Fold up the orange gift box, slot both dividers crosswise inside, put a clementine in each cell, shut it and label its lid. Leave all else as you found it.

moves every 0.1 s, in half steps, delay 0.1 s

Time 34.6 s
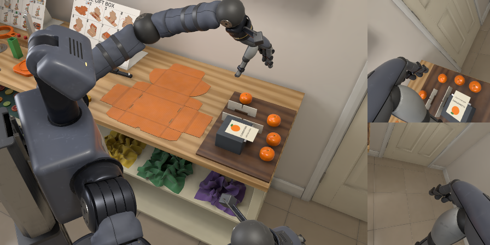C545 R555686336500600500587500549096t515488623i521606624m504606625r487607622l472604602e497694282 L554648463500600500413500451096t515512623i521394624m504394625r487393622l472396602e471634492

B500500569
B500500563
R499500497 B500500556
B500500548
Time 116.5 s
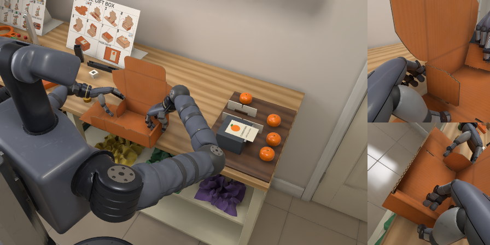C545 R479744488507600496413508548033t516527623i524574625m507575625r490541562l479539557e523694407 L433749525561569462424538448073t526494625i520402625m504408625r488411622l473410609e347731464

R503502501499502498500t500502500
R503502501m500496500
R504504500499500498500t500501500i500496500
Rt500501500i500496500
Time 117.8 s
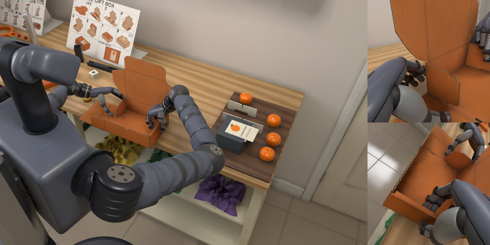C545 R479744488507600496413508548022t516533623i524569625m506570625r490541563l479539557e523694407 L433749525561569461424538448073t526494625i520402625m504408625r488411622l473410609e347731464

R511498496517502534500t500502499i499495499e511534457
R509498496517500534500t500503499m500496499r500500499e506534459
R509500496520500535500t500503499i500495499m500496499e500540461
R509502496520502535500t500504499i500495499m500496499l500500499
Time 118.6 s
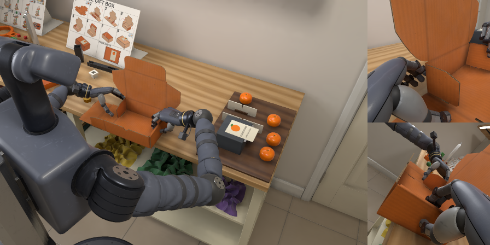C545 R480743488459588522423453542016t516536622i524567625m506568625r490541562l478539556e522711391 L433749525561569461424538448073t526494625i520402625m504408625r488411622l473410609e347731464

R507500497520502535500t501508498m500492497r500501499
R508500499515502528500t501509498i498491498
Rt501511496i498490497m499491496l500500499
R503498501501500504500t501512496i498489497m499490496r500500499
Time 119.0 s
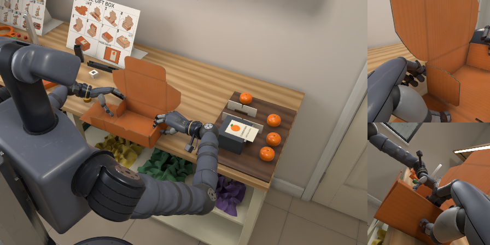C545 R481743487439572534437431535016t516536622i524567626m507568625r490541561l479540555e516719389 L433749525561569461424538448073t526494625i520402625m504408625r488411622l473410609e348731464

Rt502513496
Rt502514495i499488496m500489495
R501496502495500491500t502515494i498487496
R497496503484500470500t503516494m499488495r500501499
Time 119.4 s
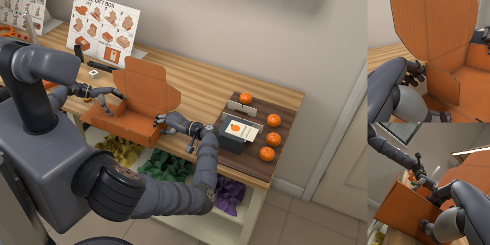C545 R481743487439572533437431535016t516536622i524567626m507568625r490541560l478540555e516719389 L433749525561569462424538448073t526494625i520402625m504408625r488411622l473410609e348731464

R493498505474500454500t503517493i498487496m499488495l500500499
R491500505472502451500t503519493i499486496m499488496e542438525
R492504507472502449500t503520492r500500499
R492508507472500449500t503522491m500489496
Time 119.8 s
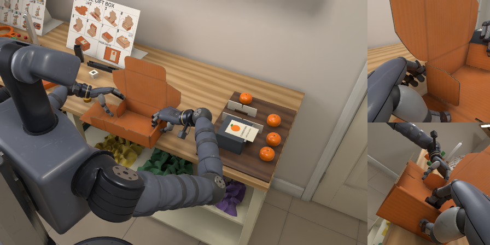C545 R480743488467593518419463545013t516537623i524564625m506565624r490542559l478540554e523709392 L433749525561569462424538448073t526494625i520402625m504408625r488411622l473410609e348731464

R491512505470500450500t503523490i498487496l501501499
R491514505469500448500t503525489r500500499
R497514503480500465500t503527488
R506514498500502500500t504529486
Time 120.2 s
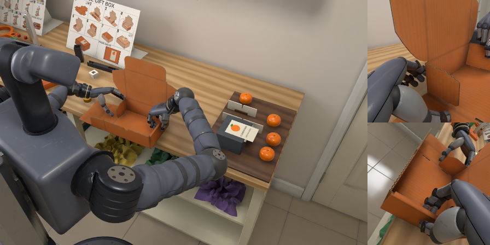C545 R479743488503600499412503548013t516534624i524561624m506563622r490542558l479541553e524695404 L433749525561569462424538448073t526493625i520402625m504408625r488411622l473410609e348731464

R511514496511502524500t504531485m499490498
R513512495517500532500t504532484i498488496m499490497r500501499l500500499
R511512496517500532500t504531484i498486495m499488496
R509510496517500532500i497484494m499486494
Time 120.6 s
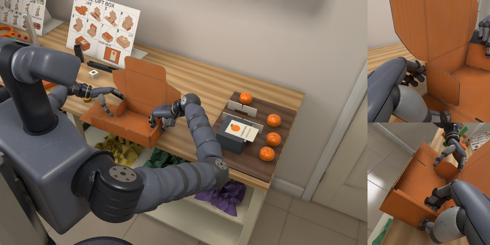C545 R480743488485598509414483547012t516537623i524564625m506565624r490542558l479541552e525700400 L433749525561569462424538448073t526493625i520402625m504408625r488411622l473410609e348731464

R507508497517500534500t504530484i497482494m499485494
R507506497517500534500i497481493m499483493r499500499
R508504499518502536500t505530484i498479492m500482492
R506502500520502535500m500480490l500501499e481538479
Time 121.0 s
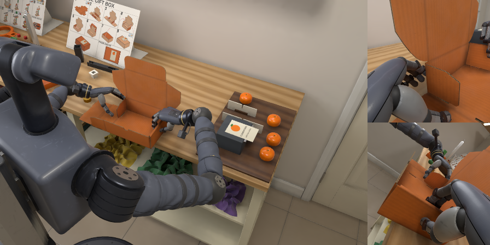C545 R481743487461590521421456543011t516540621i523566626m505567626r490543557l478541552e523709392 L433749525561569462424538448073t526494625i520402625m504408625r488411622l473410609e348731464

R506500498520500535500
R506500498518500536500t504527486i496477491m498479489
R504500499515500528500
R500496500510500515500
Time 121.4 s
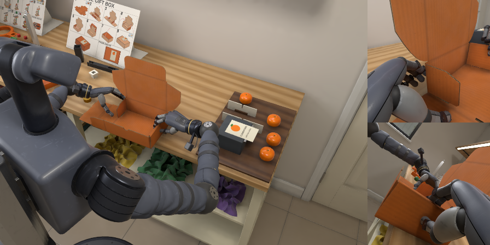C545 R481744487441574532435433536012t516541621i524567626m506567627r489543556l478542551e518717389 L433749525561569461424538448073t526494625i520402625m504408625r488411622l473410609e347731464

hold
hold
R497496503490500485500
R493496505479500463500
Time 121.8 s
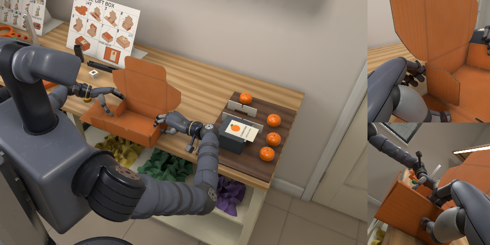C545 R481743487441574532435433536012t515540621i524566626m505567626r489543556l478542551e517718389 L433749525561569461424538448073t526494625i520402625m504408625r488411622l473410609e347731464

R491498505476500454500
R490502506473500453500e531438531
R491506505472500451500t506530484i497481493m501483492r500501499
R491510505472500451500t506532483i498483494m501485493
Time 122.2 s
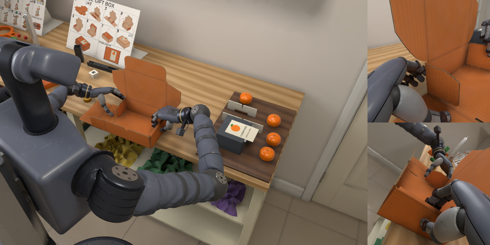C545 R480743488472595515417469546010t515537622i523562624m505563624r489543556l478542551e524707394 L433749525561569462424538448073t526494625i520402625m504408625r488411622l473410609e348731464

R491514505472500449500
R493516505474502454500t506534481m499487495
R500516500489502483500
R507514495506500515500t505537479i498488495m499489497
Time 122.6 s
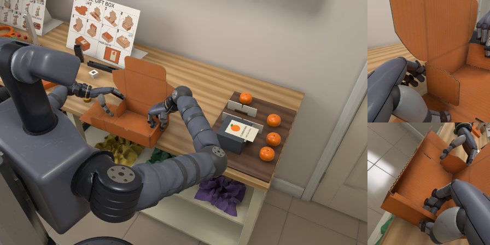C545 R479743489504600498413505548011t516534624i523559623m506561622r490543556l478542551e524694405 L433749525561569462424538448073t526493625i520402625m504408625r488411622l473410609e348731464

R512514493514500531500
R510512494517500534500
R509512495517500532500t506535481i497485495m500488495
R509510496517500532500
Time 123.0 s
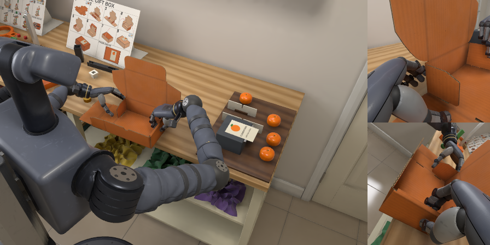C545 R480743488482598510414479547010t516537622i524562624m506563624r490543556l478542551e525700399 L433749525561569462424538448073t526494625i520402625m504408625r488411622l473410609e348731464

R507508497517500534500t505532482m499485493e491540467
R506508498518500536500t505531483i498481493
R506506498518500536500
R506504498520500535500t505529484i498480492m499482491
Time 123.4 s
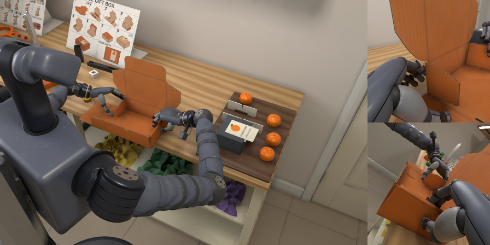C545 R481743488458588523423453543010t516540621i523564625m506565625r490543556l478542551e524709392 L433749525561569462424538448073t526494625i520402625m504408625r488411622l473410609e347731464

R506502498520502535500
R504502499517502534500
R502498499513500523500t505527486i497478491
hold
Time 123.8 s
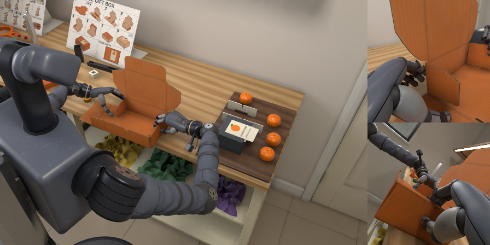C545 R481743487440573533436432536010t516541621i523566625m505566626r490543556l478542551e518717389 L433749525561569461424538448073t526494625i520402625m504408625r488411622l473410609e347731464

hold
R497496503490500485500
R493496505479500463500e536456510
R491500505476500456500e538444520
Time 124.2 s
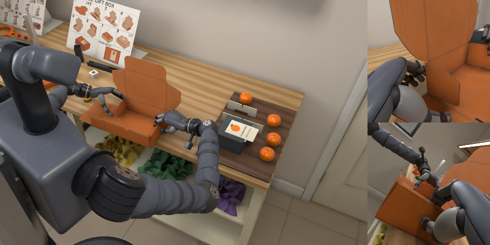C545 R481743487448581528429441539009t515540621i522563625m505564625r490543556l478542551e519716389 L433749525561569462424538448073t526494625i520402625m504408625r488411622l473410609e347731464

R491502505473500453500i499481493
R490506506472500451500t506529484i499483493
R490510506472500451500
R490512506472500451500t505531483i498485494m500487494
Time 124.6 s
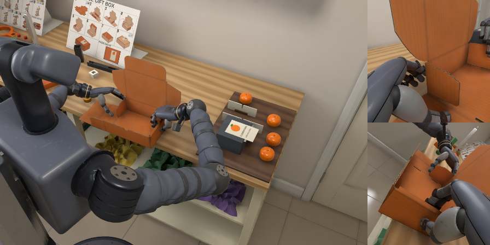C545 R480743488482598510414479547008t516538622i523560624m505561623r490543556l478542551e526702396 L433749525561569462424538448073t526494625i520402625m504408625r488411622l473410609e348730464

R491514505474500454500
R499514503489502483500t506533482i498487496m500490497
R506514498507502517500t506535481i498489496
R510512494517500532500
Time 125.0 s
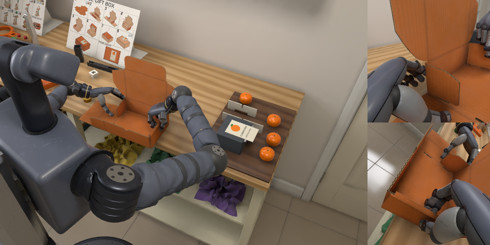C545 R479743488502600499413502549008t516536623i522558623m506560622r490543556l478542551e524693406 L433749525561569462424538448073t526493625i520402625m504408625r488411622l473410609e348730464

R510512494517500534500
R507510497517500534500e502542461
R507510497517500534500t505531482i499485495m500487495
R506508498518500536500
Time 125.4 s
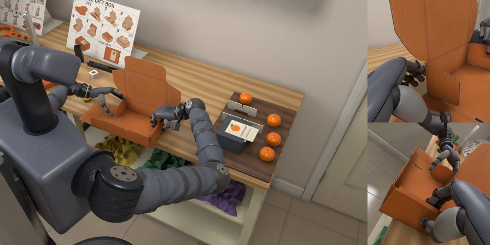C545 R480743488476596513416473546008t516539622i522561624m506562624r490543556l478542551e526702397 L433749525561569462424538448073t526494625i520402625m504408625r488411622l473410609e348731464

R506506498518500536500t505530483i498483493m499485493
R505506496518500536500
R506504498520500535500t504528485m498484492
R504502499520502535500
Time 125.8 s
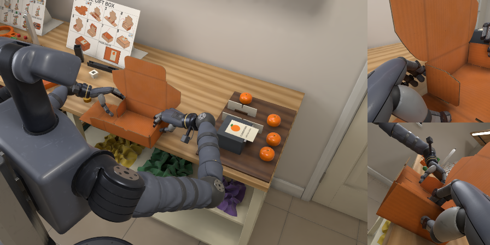C545 R481743487453584525426446541006t516542621i523562625m506563625r490543556l478542551e522711391 L433749525561569461424538448074t526494625i520403625m504408625r488411622l473410609e347731464

R504500499519502533500
R504498500513500523500
Rt505526486i497477492m500484491
R501496502
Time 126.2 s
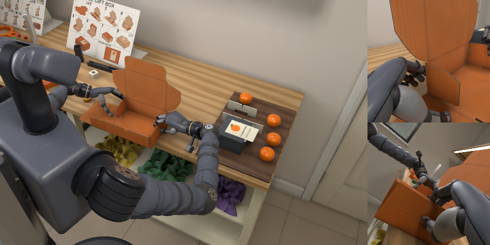C545 R481743487440573533436432536009t516541621i523566625m505563626r490543556l478542551e517718389 L433749525561569461424538448074t526494625i520403625m504408625r488411622l473410609e347731464

hold
R500496500501500504500
R496496501492500486500
R493496505481500467500e534458510
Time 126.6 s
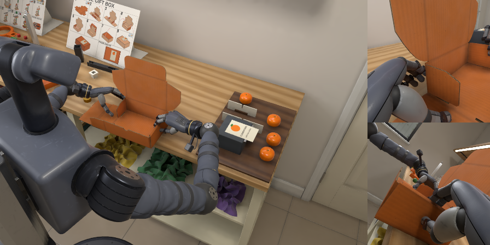C545 R481743487443576532434435537007t515541621i522565625m505562625r490543556l478542551e518717389 L433749525561569462424538448074t526494625i520403625m504408625r488411622l473410609e347731464

R491498505475500458500i499481493e538444522
R491502505474500454500e529440532
R490504506473500453500
R488506507472500451500t505527486i498486495
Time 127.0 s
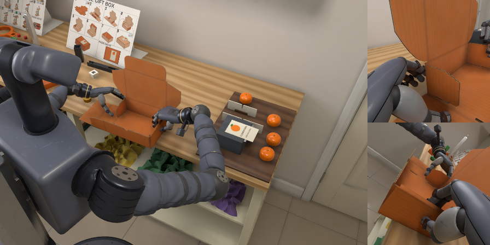C545 R481743488473595515417469546004t516541621i523559624m505560623r490543556l478542551e525705394 L433749525561569462424538448074t526494625i520403625m504408625r488411622l473410609e347731464

R488510507472500451500
R490512506476500456500t505529484i499488495m500489494
R496510501492500484500
R504510499507500517500m500491497
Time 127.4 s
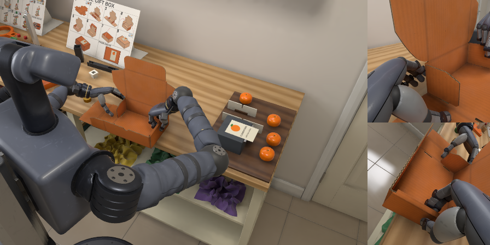C545 R480743488505600498413506548004t516539622i523557623m505558621r490543556l478542551e525692405 L433749525561569462424538448073t526494625i520403625m504408625r488411622l473410609e348731464

R507508497515500533500
R507508495518500536500
R507508495520500535500
R505506496519500533500
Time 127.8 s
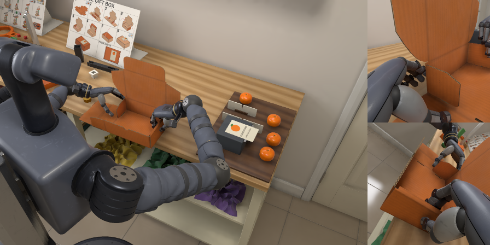C545 R480743488483598510414480547004t516541621i523559623m505560623r490543556l478542551e526699399 L433749525561569462424538448073t526494625i520403625m504408625r488411622l473410609e347731464

R506506498518500536500i498487495m500488494e491542467
R506504498518500536500
R506502498518500536500t504526486i497485494m500486493
R504502499518500536500
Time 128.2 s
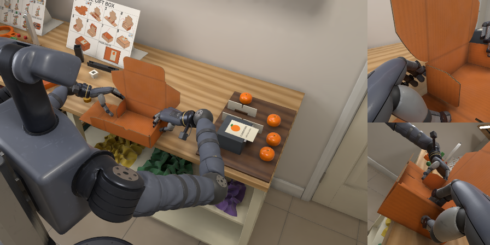C545 R481743487459588523423453543004t516543620i524561625m505562624r490543556l478542551e524708392 L433749525561569461423538448073t526494625i520403625m504408625r488411622l473410609e347731464

R506502498520502535500
R506498498520502535500t504525487i498481493m500485492
R504496500514500525500
Rt504525487i497477491
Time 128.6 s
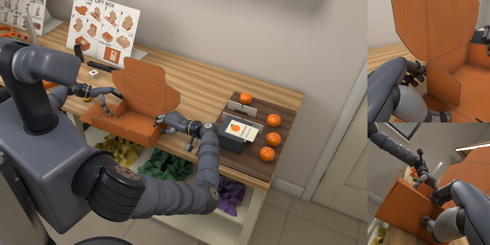C545 R481743487441574533436432536008t516541621i524566625m506563625r490543556l478542551e519717389 L433749525561569461423538448073t526494625i520403625m504408625r488411622l473410609e347731464

hold
hold
R498498501494500490500t503522489i498482494m499487492
R495496504482500470500t503519492i498484495m499489493
